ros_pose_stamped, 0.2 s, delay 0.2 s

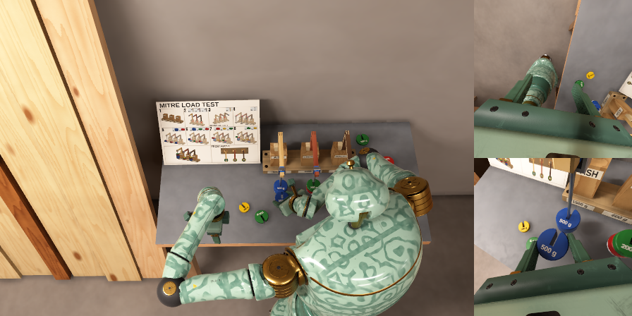R 382 5 130, 64 7 -77, 13 -99 1, 55. L 333 301 310, -6 0 -100, 83 -56 -5, 78. Base. Camera -291 501 1961, 44 -21 -87, -50 -86 -5
right_pose: {position: {x: 0.3823, y: 0.0050, z: 0.1301}, orientation: {x: -0.938, y: -0.062, z: -0.341, w: 0.016}}
right_gripper: {position: 0.0554}
left_pose: {position: {x: 0.3325, y: 0.3014, z: 0.3097}, orientation: {x: -0.883, y: -0.468, z: 0.028, w: 0.015}}
left_gripper: {position: 0.0780}
base: {forward: 0.0000, left: 0.0000, turn_left: 0.000}

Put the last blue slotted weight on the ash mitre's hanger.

right_pose: {position: {x: 0.4077, y: -0.0084, z: 0.1317}, orientation: {x: -0.937, y: -0.061, z: -0.344, w: 0.017}}
right_gripper: {position: 0.0453}
left_pose: {position: {x: 0.3324, y: 0.3014, z: 0.3097}, orientation: {x: -0.883, y: -0.468, z: 0.028, w: 0.015}}
base: {forward: 0.0001, left: 0.0000, turn_left: 0.000}
